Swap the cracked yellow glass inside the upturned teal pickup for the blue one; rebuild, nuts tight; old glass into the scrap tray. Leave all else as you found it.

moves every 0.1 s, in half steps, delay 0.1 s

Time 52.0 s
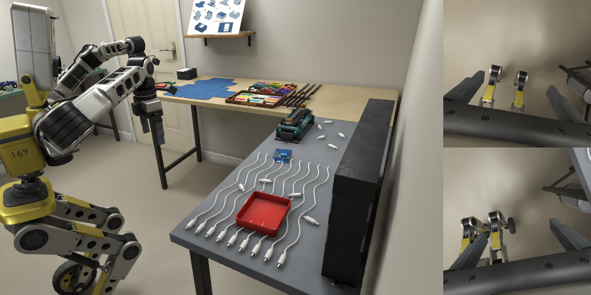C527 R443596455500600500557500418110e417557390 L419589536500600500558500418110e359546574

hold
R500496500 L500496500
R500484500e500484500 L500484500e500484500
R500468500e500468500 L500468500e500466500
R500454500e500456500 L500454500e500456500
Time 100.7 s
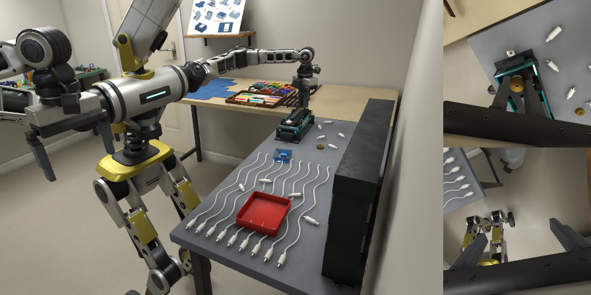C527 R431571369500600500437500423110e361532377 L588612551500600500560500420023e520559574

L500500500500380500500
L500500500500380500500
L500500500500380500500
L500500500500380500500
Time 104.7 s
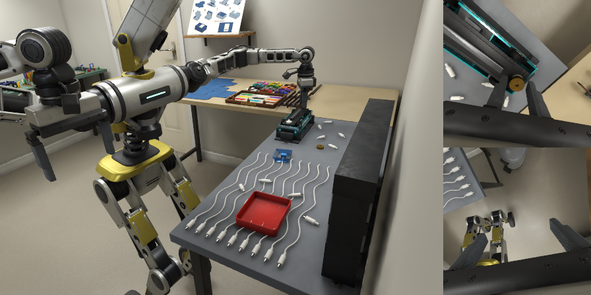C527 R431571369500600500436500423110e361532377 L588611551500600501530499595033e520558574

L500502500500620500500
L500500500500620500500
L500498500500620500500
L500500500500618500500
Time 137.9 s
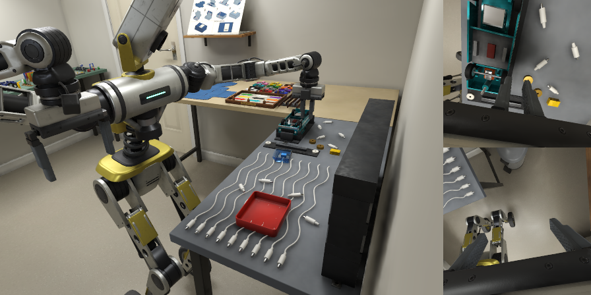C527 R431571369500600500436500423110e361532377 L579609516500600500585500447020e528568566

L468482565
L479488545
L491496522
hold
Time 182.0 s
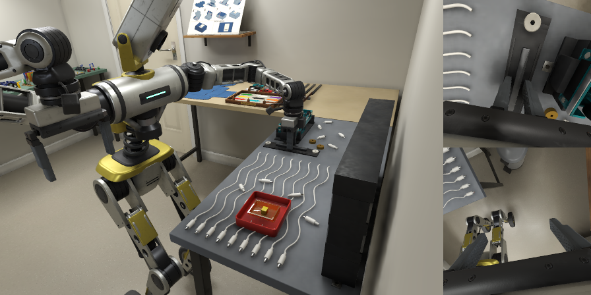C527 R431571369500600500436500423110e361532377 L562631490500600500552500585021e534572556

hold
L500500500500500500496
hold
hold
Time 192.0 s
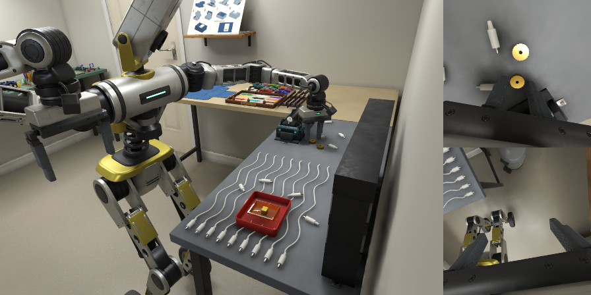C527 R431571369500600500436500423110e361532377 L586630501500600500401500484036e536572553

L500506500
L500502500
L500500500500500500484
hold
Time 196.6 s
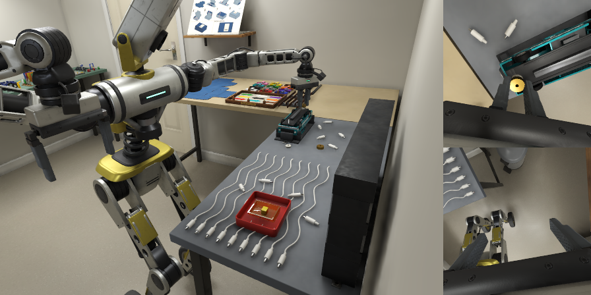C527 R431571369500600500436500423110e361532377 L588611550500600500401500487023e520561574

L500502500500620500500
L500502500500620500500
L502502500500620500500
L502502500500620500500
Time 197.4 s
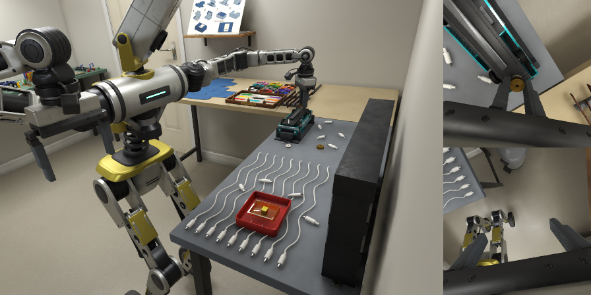C527 R431571369500600500436500423110e361532377 L588611550500600500508500600023e520561574

L500502500500620500500e500506502
L500502500500620500500
L500502500500620500500
L500502500500620500500
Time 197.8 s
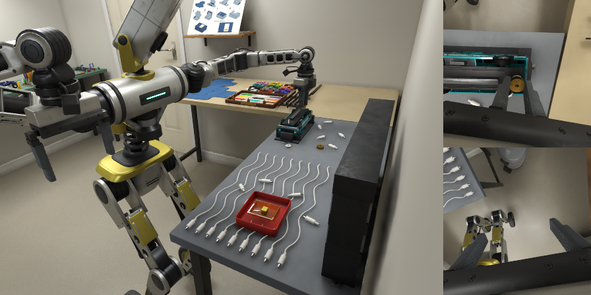C527 R431571369500600500437500423110e361532377 L588611551500600500583500556023e520562574

L500502500500620500500
L500502500500620500500
L500502500500620500500
L500502500500618500500
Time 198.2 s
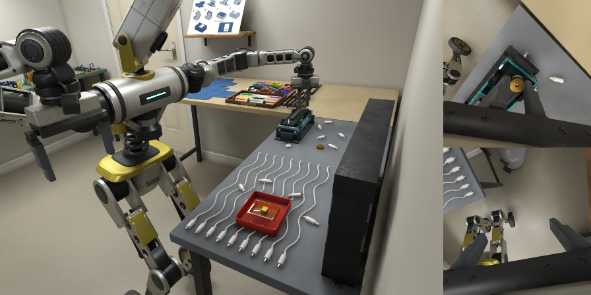C527 R431571369500600500436500423110e361532377 L588611551500600500596500471023e520562574

L500502500500618500500
L500502500500620500500
L500502500500620500500
L500502500500620500500
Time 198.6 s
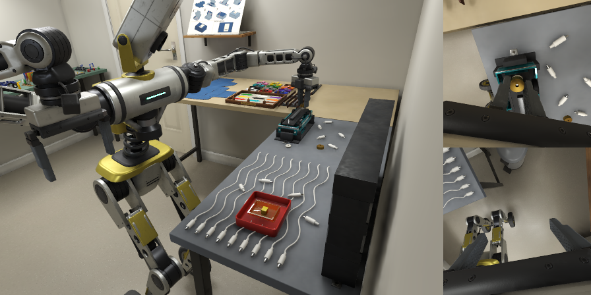C527 R431571369500600500436500423110e361532377 L588611550500600500538500407023e520561574

L500502500500604500510
L500502500500522500500
L500500500500432500500
L500498500500388500500
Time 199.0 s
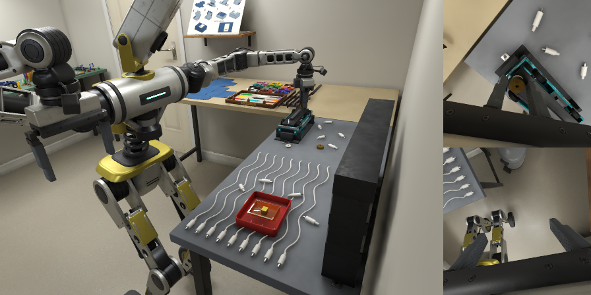C527 R431571369500600500437500423110e361532377 L588612550500600500520500402033e520561574

L500498500500380500500
L500500500500380500500
L500500500500380500500
L500500500500380500500
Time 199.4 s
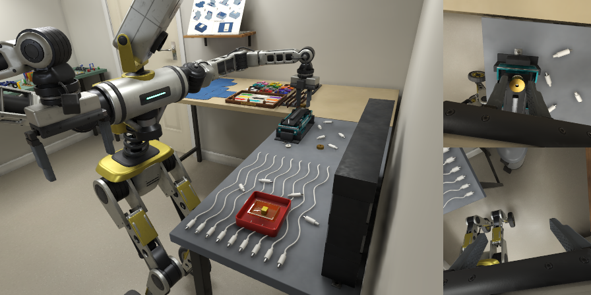C527 R431571369500600500436500423110e361532377 L588611550500600500589500454033e520561574

L500500500500380500500
L500500500500380500500e502502502
L500500500500380500500
L500500500500382500500
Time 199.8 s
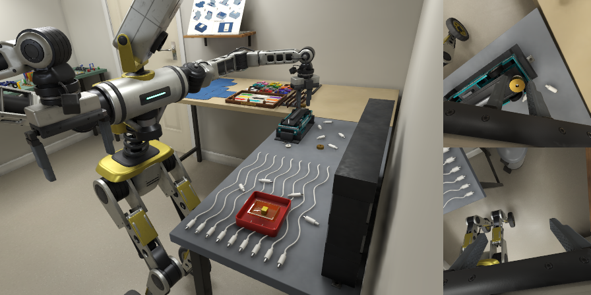C527 R431571369500600500437500423110e361532377 L588611550500600500591500541033e520561574

L500500500500382500500
L500500500500380500500
L500500500500380500500
L500500500500380500500
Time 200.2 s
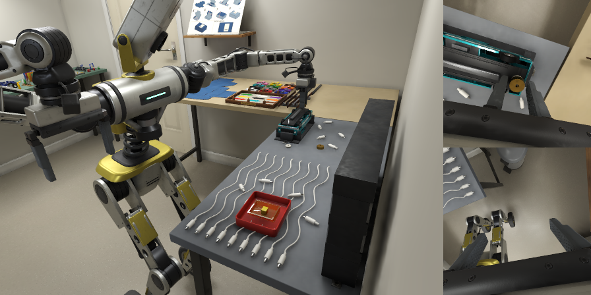C527 R431571369500600500436500423110e361532377 L588611550500600500526500596033e520561574

L500500500500380500500
Re500500498 L500500500500380500500e500506500
L500500500500380500500
L502500498500378500500
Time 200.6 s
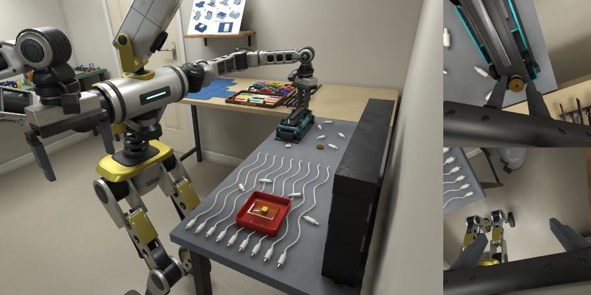C527 R431571369500600500437500423110e361532377 L588611550500600499442501581033e520562574

L500502500502378500500
L500500500502380500500
L500500500500380500500
L500500500498380500500
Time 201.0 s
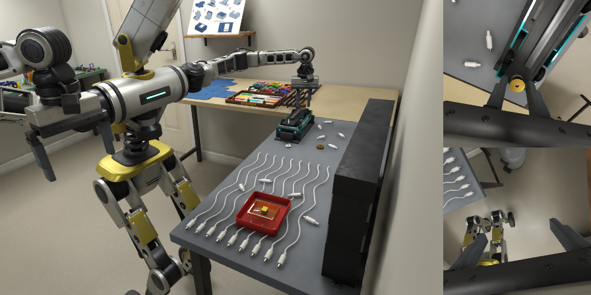C527 R431571369500600500437500423110e361532377 L588611550500600500400500505033e520562574

L500500500500380500500
L500500500500380500500
L500500500500398500486
L500500500500480500500
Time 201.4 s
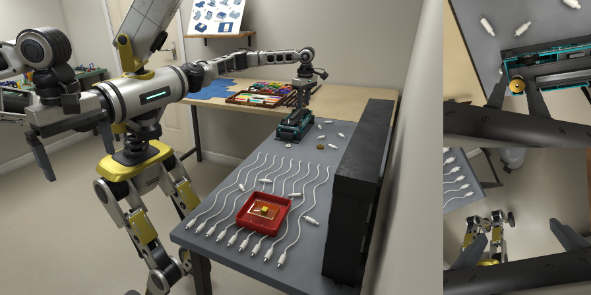C527 R431571369500600500436500423110e361532377 L588611550500600500430500429023e520562574

L500500500500568500500
L500500500500612500500
L500500500500620500500
L500500500500620500500
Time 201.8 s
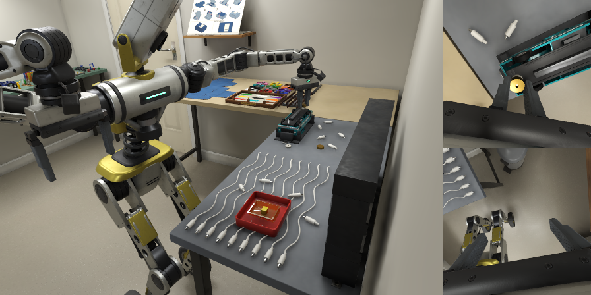C527 R431571369500600500436500423110e361532377 L588611550500600500401500487023e520561574

L500500500500618500500
L500500500500620500500
L500500500500620500500
L500500500500620500500
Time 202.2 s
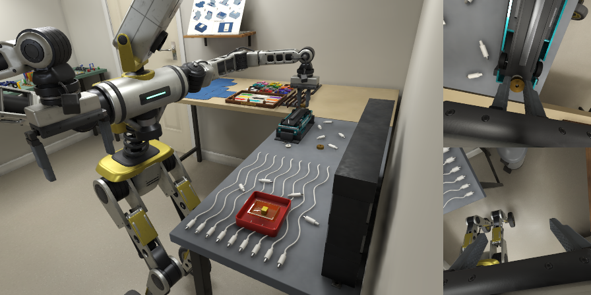C527 R431571369500600500436500423110e361532377 L588612550500600500428500569023e520561574

L500500500500620500500
L500500500500620500500
L500500500500620500500
Re500500498 L500500500500620500500e500508500
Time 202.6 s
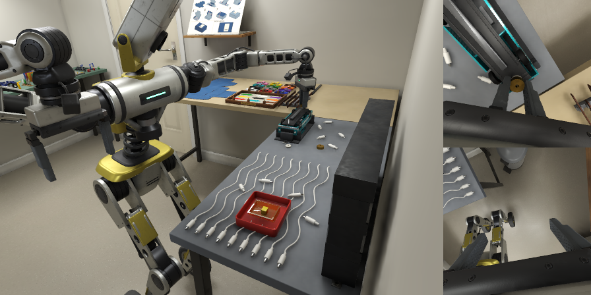C527 R431571369500600500436500423110e361532377 L588612550500600500508500600023e520561574

L500500500500620500500
L500500500500628500500
L500500500500624500500
L500500500500620500500
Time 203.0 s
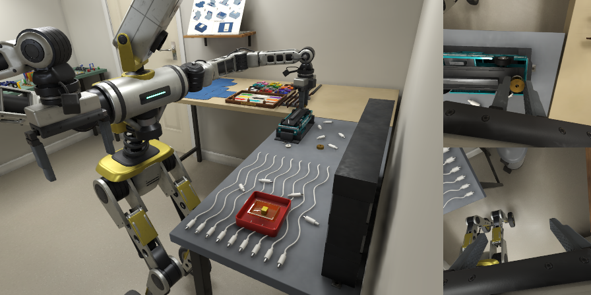C527 R431571369500600500436500423110e361532377 L588612551500600500583500556023e520562574

L500500500500620500500
L500500500500620500500
L500500500500620500500
L500500500500620500500
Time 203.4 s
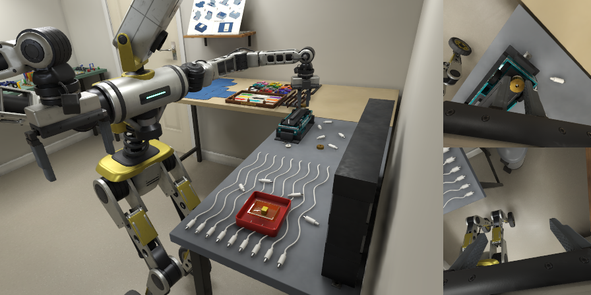C527 R431571369500600500437500423110e361532377 L588612551500600500596500471023e520562574

L500500500500620500500
L500500500500620500500
L500500500500620500500
L500500500500618500500
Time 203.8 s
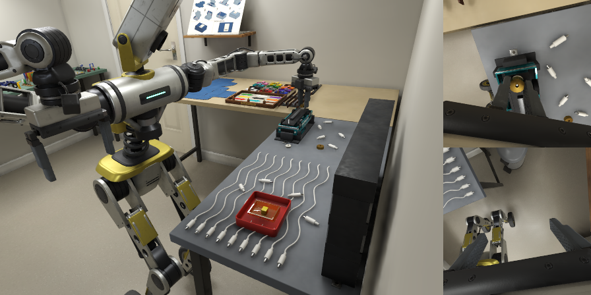C527 R431571369500600500436500423110e361532377 L588612550500600500537500407023e520562574

L500500500500610500500
L498500500500570500500
L498500500500526500500
hold
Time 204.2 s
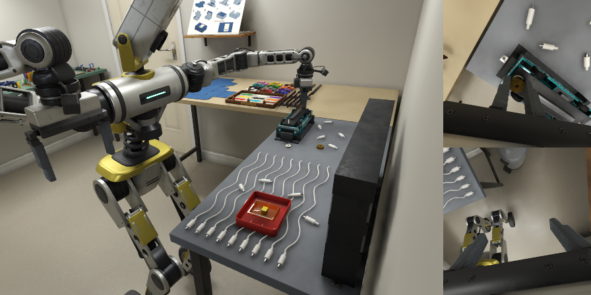C527 R431571369500600500437500423110e361532377 L588612551500600500485500401023e520561574

hold
L500500500500450500510
L500500500500402500500
L500500500500382500500
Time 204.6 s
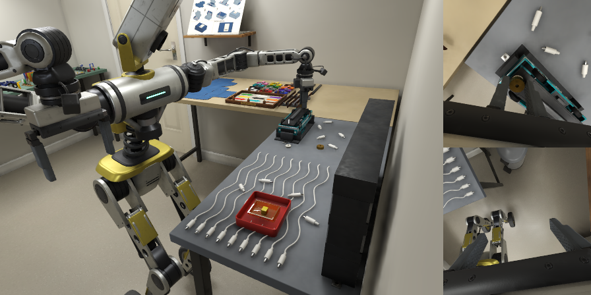C527 R431571369500600500436500423110e361532377 L588612551500600500520500402033e520561574

L500500500500380500500
L500500500500380500500
L500500500500380500500
L500500500500380500500
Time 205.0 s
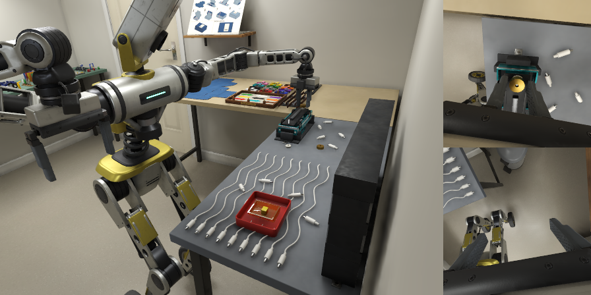C527 R431571369500600500436500423110e361532377 L588612551500600500589500454033e520561574

L500500500500382500500
L500500498500382500500
L500500498500380498500
L500500500500380498500
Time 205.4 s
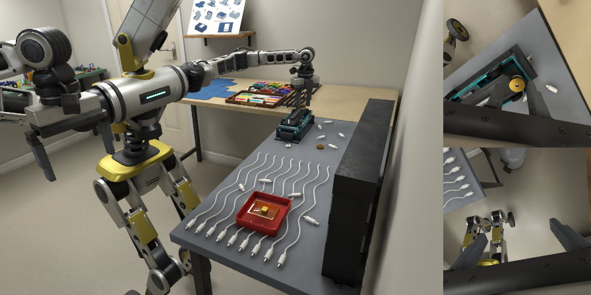C527 R431571369500600500436500423110e361532377 L588612550500600500592500540033e520561574

L500498502500380500500
L500500502500380500500
L500500500500380500500
L500500500500380500500
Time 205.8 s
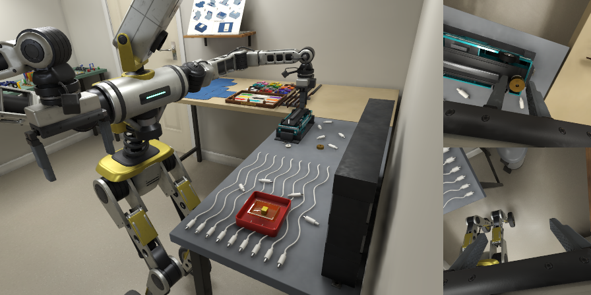C527 R431571369500600500436500423110e361532377 L588612550500600500526500596033e520561574

L500500500500380500500
L500500500500380500500
L500500500500380500500
L500500500500382500500
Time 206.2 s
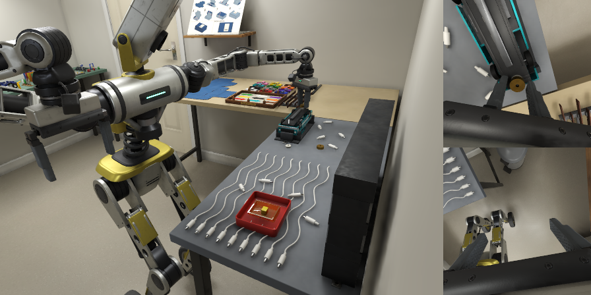C527 R431571369500600500436500423110e361532377 L588612550500600500441500581033e520561574

L500500500500382500500
L500500500500380500500
L500500500500380500500
L500500500500380500500
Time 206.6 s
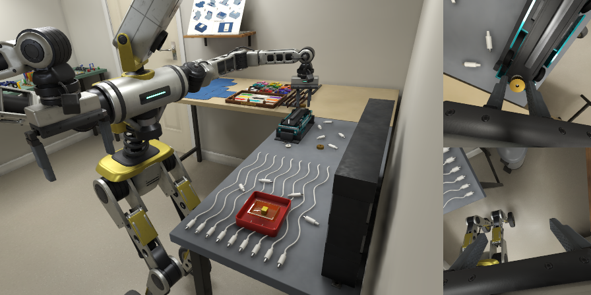C527 R431571369500600500436500423110e361532377 L588612550500600500400500506033e520561574

L500500500500380500500e500506502
L500500500500380500500
L500500498500398500486
L500500500500480500500
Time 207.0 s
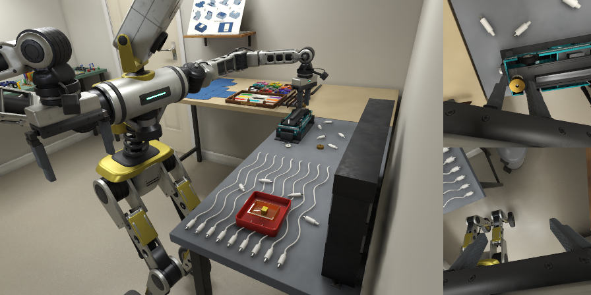C527 R431571369500600500437500423110e361532377 L588612550500600500430500429032e520561574

L500500500500568500500
L500500500500610500500
L500500500500620500500
L500500500500620500500
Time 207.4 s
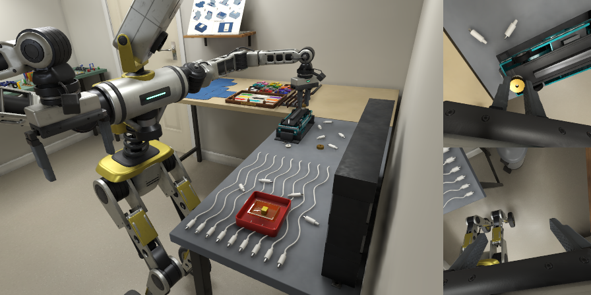C527 R431571369500600500436500423110e361532377 L588612550500600500401500487023e520561574

L500500500500620500500
L500500500500620500500
L502500500500620500500
L502500500500620500500
